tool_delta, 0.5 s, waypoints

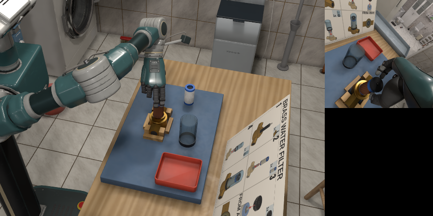R 1 896 951, 0 100 1, 3 1 -100, 44, tips 15 17 124, 24 76 125, 6 76 126, -10 40 66, -21 39 59. Camera 1061, 1 70 71, 100 -1 0

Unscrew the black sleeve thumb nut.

R500499498499500543485t500508500i499494500m500492500r500500500l500500499
